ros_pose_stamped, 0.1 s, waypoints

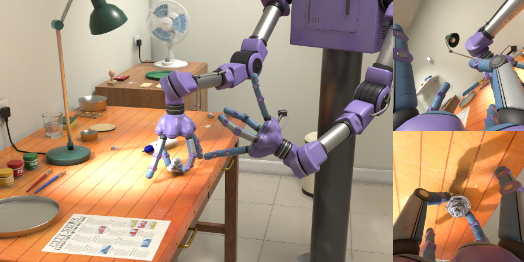R 701 -209 28, -1 0 -100, 0 100 0, 58, tips 0 -39 179, 117 0 177, 0 39 178, -124 0 174. L 690 -7 233, 42 -77 48, -87 -50 -4, 75, tips 0 47 179, 143 0 160, 0 -47 179, -144 0 160. Camera 1916 990 681, -70 -64 -30, -67 74 -1
right_pose: {position: {x: 0.7010, y: -0.2091, z: 0.0279}, orientation: {x: -0.001, y: -1.000, z: -0.001, w: 0.003}}
right_gripper: {position: 0.0583}
right_thumb: {thumb_x: 0.0000, thumb_y: -0.0392, thumb_z: 0.1786}
right_index: {index_x: 0.1166, index_y: 0.0000, index_z: 0.1770}
right_middle: {middle_x: 0.0001, middle_y: 0.0387, middle_z: 0.1782}
right_ring: {ring_x: -0.1239, ring_y: 0.0000, ring_z: 0.1742}
left_pose: {position: {x: 0.6897, y: -0.0071, z: 0.2330}, orientation: {x: 0.432, y: -0.271, z: 0.750, w: 0.421}}
left_gripper: {position: 0.0746}
left_thumb: {thumb_x: 0.0000, thumb_y: 0.0472, thumb_z: 0.1792}
left_index: {index_x: 0.1429, index_y: 0.0000, index_z: 0.1603}
left_middle: {middle_x: 0.0001, middle_y: -0.0470, middle_z: 0.1788}
left_ring: {ring_x: -0.1435, ring_y: 0.0000, ring_z: 0.1598}

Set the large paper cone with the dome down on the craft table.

right_pose: {position: {x: 0.7011, y: -0.2091, z: 0.0169}, orientation: {x: -0.001, y: -1.000, z: 0.000, w: 0.001}}
right_gripper: {position: 0.0445}
right_thumb: {thumb_x: 0.0000, thumb_y: -0.0348, thumb_z: 0.1760}
right_middle: {middle_x: 0.0000, middle_y: 0.0318, middle_z: 0.1750}
right_ring: {ring_x: -0.1290, ring_y: 0.0000, ring_z: 0.1703}
left_pose: {position: {x: 0.6896, y: -0.0073, z: 0.2329}, orientation: {x: 0.429, y: -0.274, z: 0.753, w: 0.416}}
left_gripper: {position: 0.0753}
left_thumb: {thumb_x: 0.0000, thumb_y: 0.0471, thumb_z: 0.1793}
left_index: {index_x: 0.1465, index_y: 0.0000, index_z: 0.1571}
left_middle: {middle_x: 0.0001, middle_y: -0.0479, middle_z: 0.1788}
left_ring: {ring_x: -0.1461, ring_y: 0.0000, ring_z: 0.1573}
